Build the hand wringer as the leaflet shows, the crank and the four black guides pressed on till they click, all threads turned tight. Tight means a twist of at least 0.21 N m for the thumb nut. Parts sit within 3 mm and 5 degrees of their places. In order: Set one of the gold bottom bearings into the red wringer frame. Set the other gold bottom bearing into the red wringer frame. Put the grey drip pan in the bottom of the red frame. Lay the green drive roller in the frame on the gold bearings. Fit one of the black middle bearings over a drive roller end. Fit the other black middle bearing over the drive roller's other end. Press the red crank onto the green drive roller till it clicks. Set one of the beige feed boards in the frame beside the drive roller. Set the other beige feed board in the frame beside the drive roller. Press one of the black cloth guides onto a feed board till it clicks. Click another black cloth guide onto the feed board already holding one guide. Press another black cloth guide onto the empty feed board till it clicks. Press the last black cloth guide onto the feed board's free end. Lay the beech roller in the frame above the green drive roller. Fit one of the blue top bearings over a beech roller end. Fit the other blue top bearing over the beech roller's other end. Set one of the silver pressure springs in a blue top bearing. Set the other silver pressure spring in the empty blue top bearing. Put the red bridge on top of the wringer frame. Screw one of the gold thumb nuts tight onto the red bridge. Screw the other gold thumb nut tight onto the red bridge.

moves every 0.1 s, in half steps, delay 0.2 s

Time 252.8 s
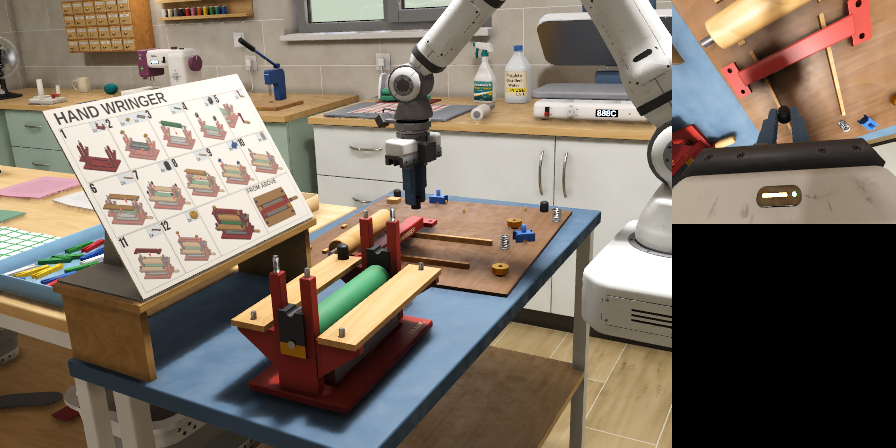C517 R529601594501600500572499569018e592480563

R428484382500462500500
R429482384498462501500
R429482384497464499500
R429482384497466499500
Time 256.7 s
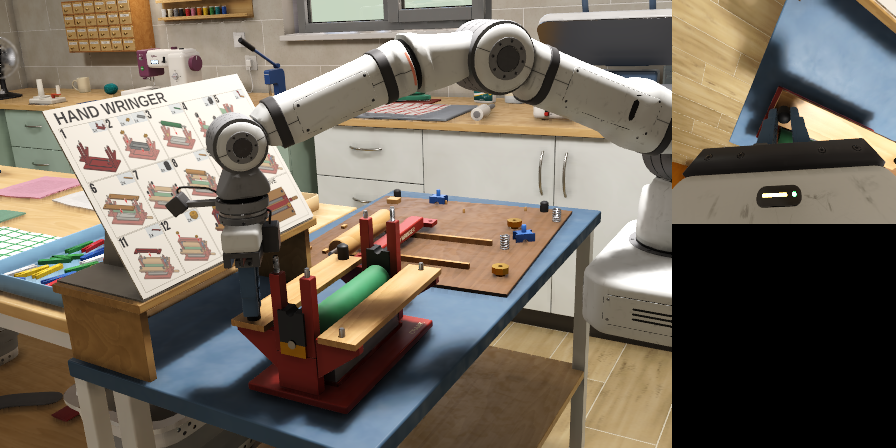C517 R463603482499600500500500600018e549524511

R500498500
R500494500
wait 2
R500500500
hold
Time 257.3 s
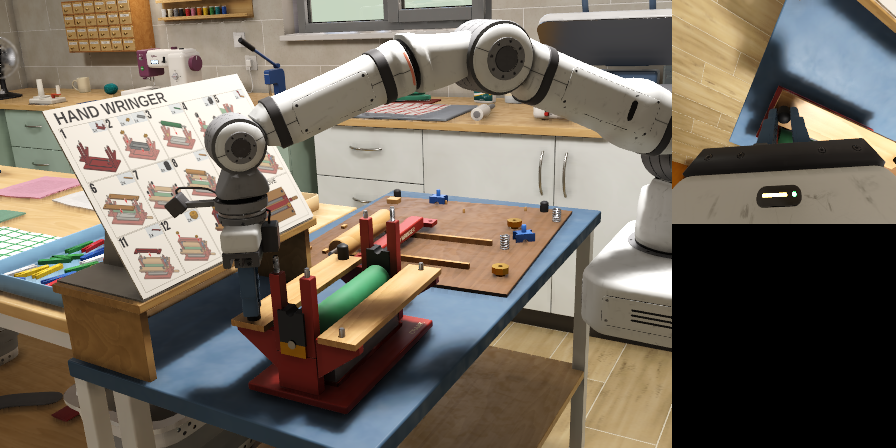C517 R463603482500600500500500600018e550523511

hold
hold
R500500500500500500510
hold
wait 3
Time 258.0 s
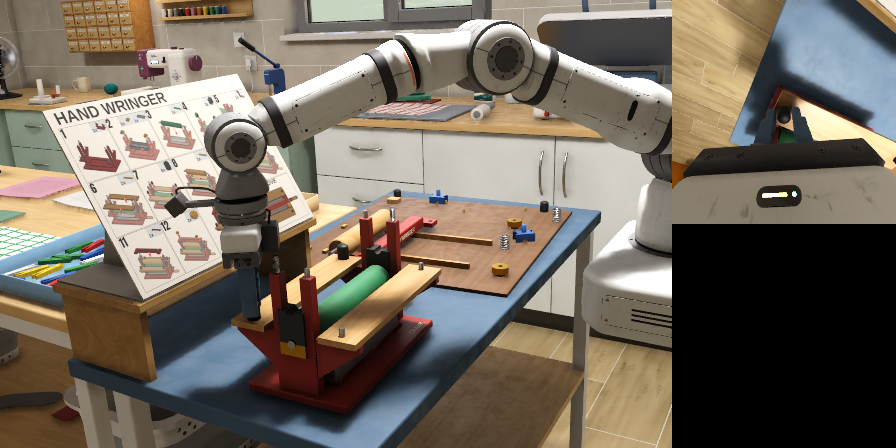C517 R463603482500600500500500600027e549524511

hold
R502470503
R504440514501500502503
R513426546499500503500
R525438582
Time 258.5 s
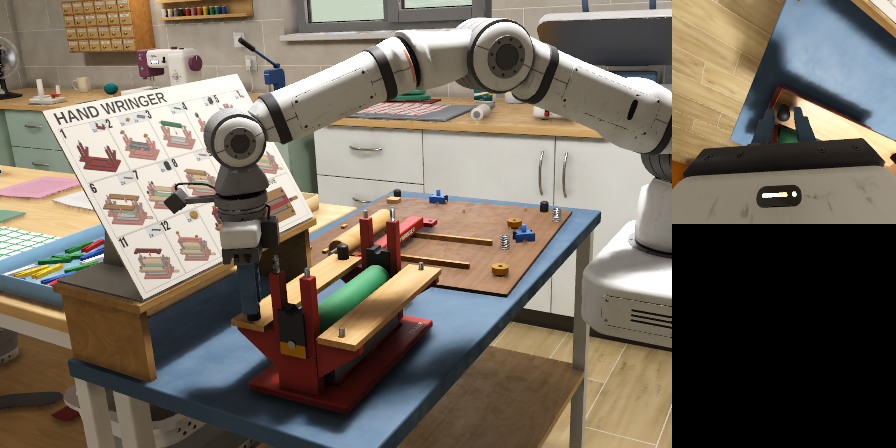C517 R463600482500600500500500600028e550523511

R534462614500506500500
R540484627500508500500
R542500633501512502500
R541504636501516502500
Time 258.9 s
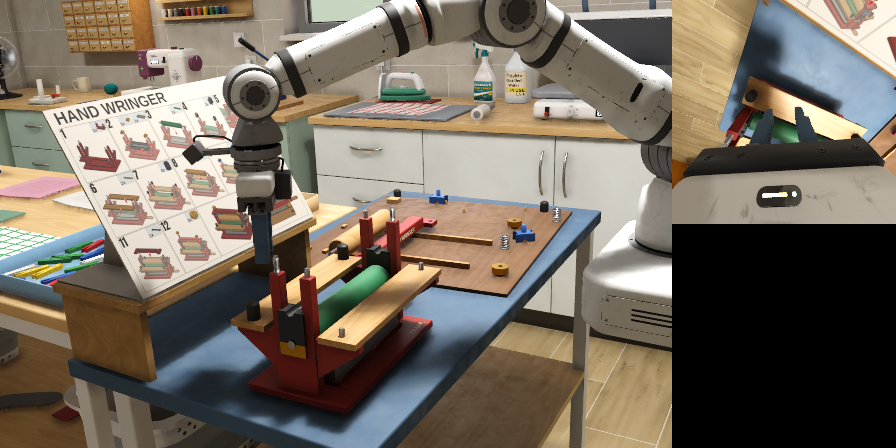C517 R468589500499600500502500600031e556509519

R541506636501520502500
R542506633501522502500
R542506633502524503500
R540506634502528503500
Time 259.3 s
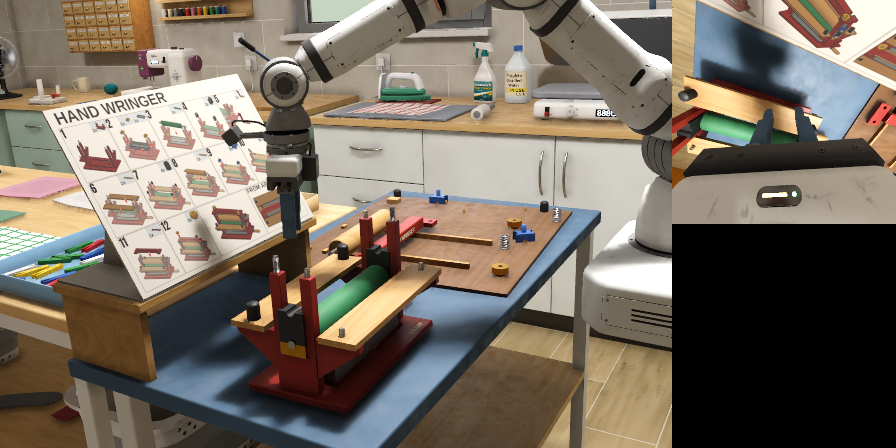C517 R476590528497600500514500599031e564497532

R540506634502530503500
R541508636502532503500
R541506636503532505500
R541506636503534505500
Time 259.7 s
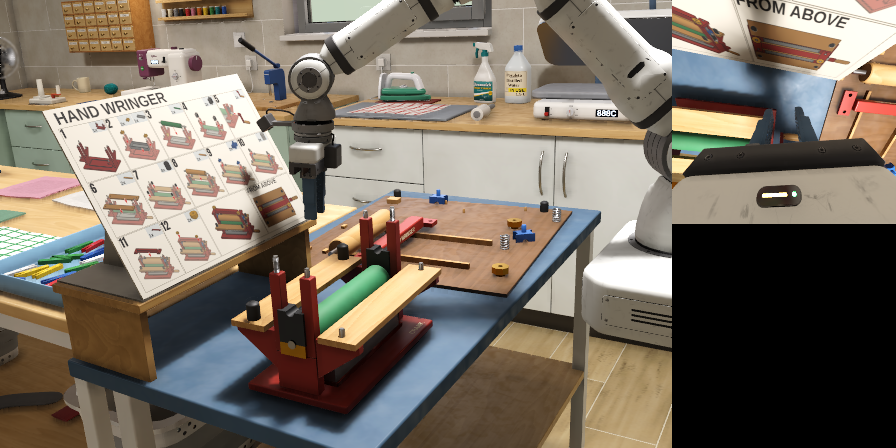C517 R484591555495600502533500594031e570491544

R540506634505536504500
R542506633504536502500
R540506634505536504500
R541506636505536504500
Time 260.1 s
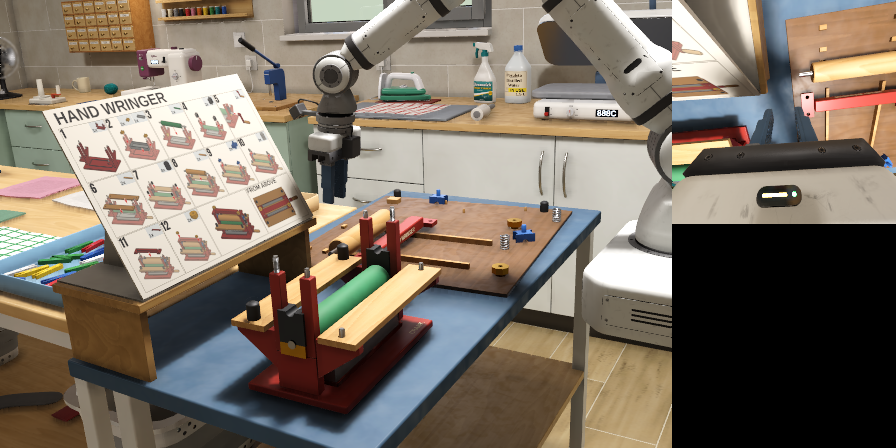C517 R492593583492600505555500583031e575488556

R542506637505536504500
R541506636505536504500
R543506635505536504500
R543506635504534502500
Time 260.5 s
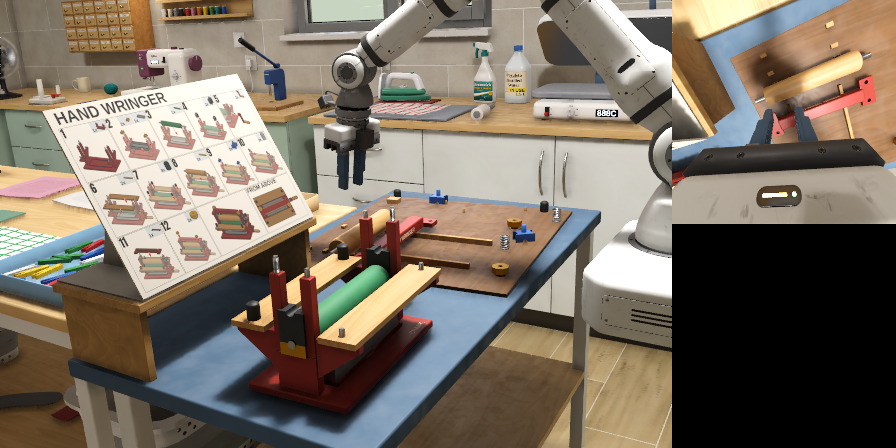C517 R501594611491599510575500567031e578489567

R543504635504532502500
R541506636506530501500
R543506635506528501500
R543506635506528501500
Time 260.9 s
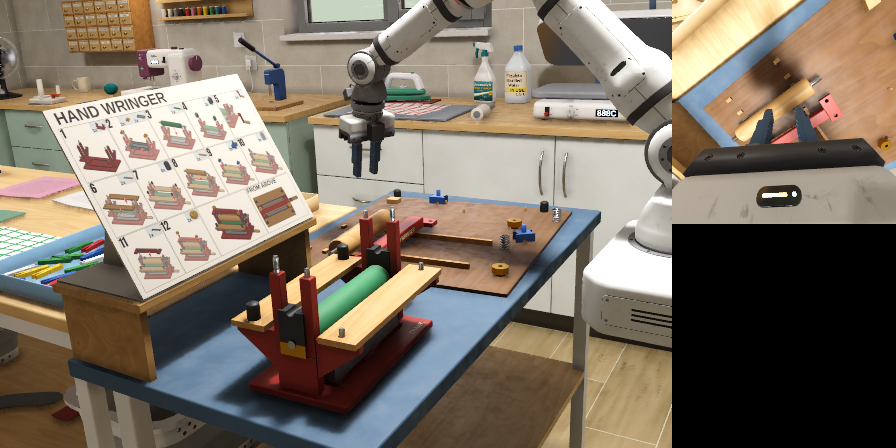C517 R509595639492599514588500547031e580493579

R543504635504524502500
R541506636504522502500
R542508633504518502500
R542514633504516499500
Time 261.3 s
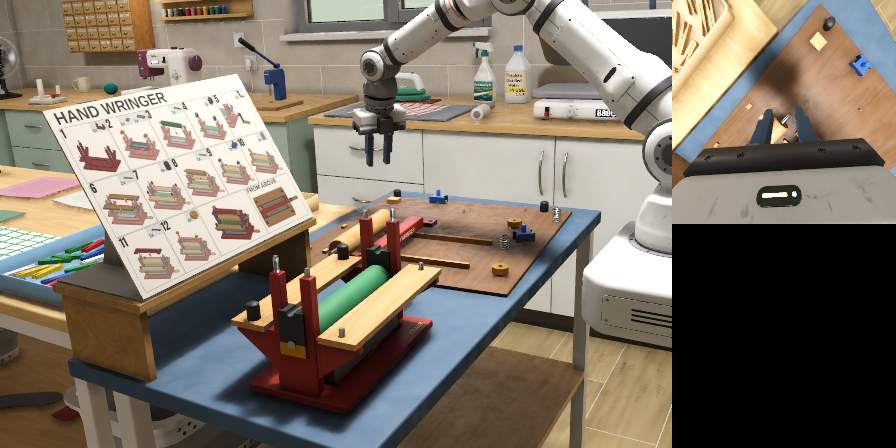C517 R518597667494598518595500530031e581502593

R540524631503512501500
R538540623503508501500
R531566602
R523582576
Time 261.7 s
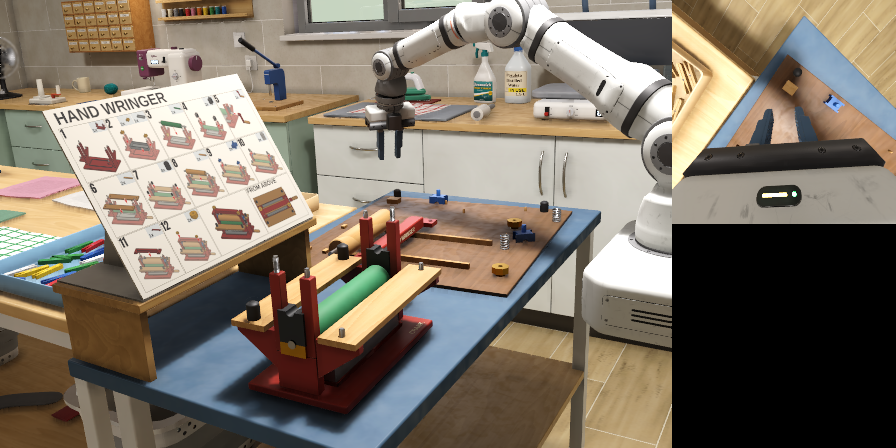C517 R526601694496598520598500520031e582517608

R511580543
R505564518
R499534503
R499512498
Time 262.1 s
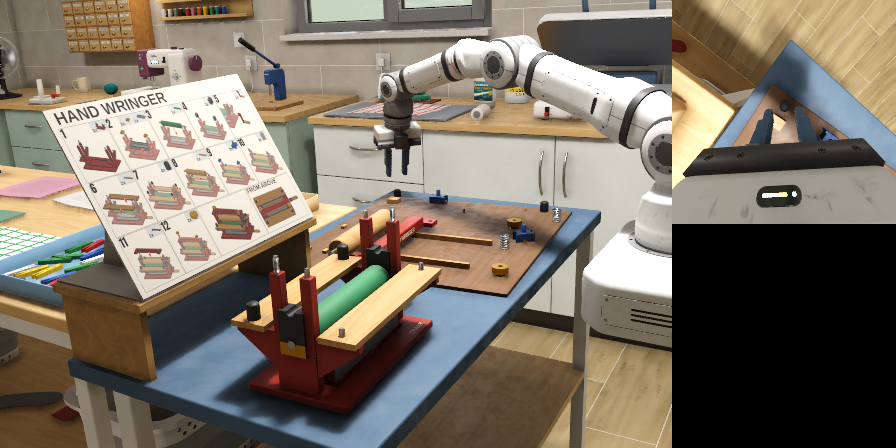C517 R530616708496598520598500519031e583537619

hold
hold
hold
hold
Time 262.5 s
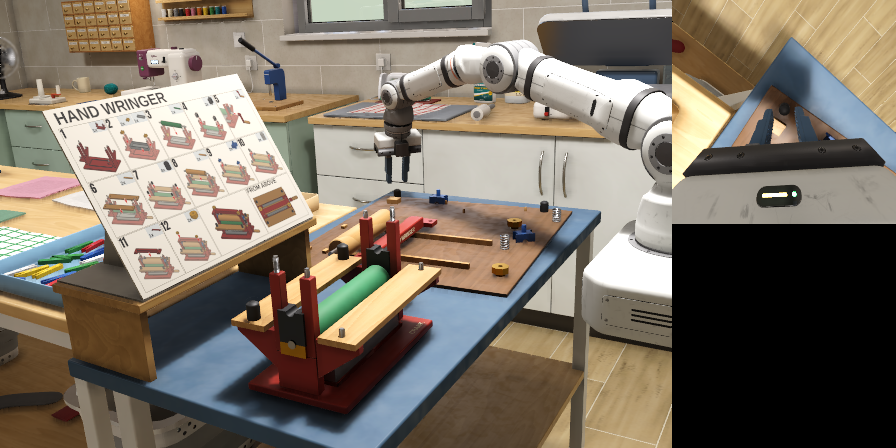C517 R530619708496598521598500519031e582540620

R500518500
R500538500499502498500
R500546500
R500538500
R502520499
